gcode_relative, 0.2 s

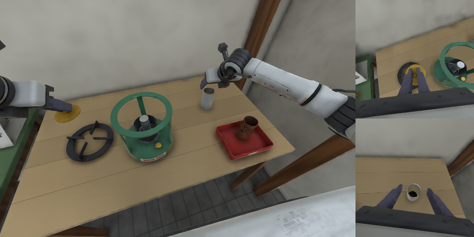R 663 -302 156, 61 -6 -79, -10 -100 0, 85. L 522 256 271, 57 -8 -82, -15 -99 -1, 14. Base. Head -13 50. Camera 145 -17 584, 63 -14 -77, -22 -98 0

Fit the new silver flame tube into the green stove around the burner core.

T1 G91 G1 X3.0 Y-0.6 Z-10.1
T2 G91 G1 X0.0 Y0.0 Z0.0 A0.0 B0.0 C0.0 S0.0
